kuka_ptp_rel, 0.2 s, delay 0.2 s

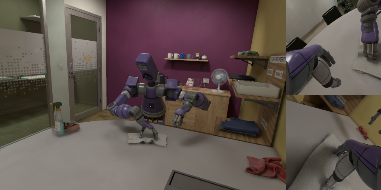R joints 94 22 -61 90 82 -73 -45, 516 45 20, 9 3 -100, -16 99 2, 96, tips 15 -9 124, 21 102 125, 4 102 125, -13 99 121. L joints 95 64 -41 105 85 -71 -4, 560 253 164, 7 -6 -100, -78 61 -9, 47, tips 15 -16 124, 21 -78 125, 4 -78 125, -12 -78 121. Torso joints 283. Base. Camera 1699 204 617, -96 -17 -22, -19 98 4

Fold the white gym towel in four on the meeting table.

R: PTP_REL {A1 0.01, A2 -0.07, A3 -0.02, A4 -0.02, A5 -0.04, A6 0.01, A7 0.05}
R: GRIP(88.6)
R: SET_thumb({thumb_x -0.6, thumb_y 10.7, thumb_z 2.3})
R: SET_index({index_x 0.0, index_y -5.2, index_z 1.0})
R: SET_middle({middle_x 0.0, middle_y -3.5, middle_z 0.5})
R: SET_ring({ring_x 0.0, ring_y -3.1, ring_z 0.0})
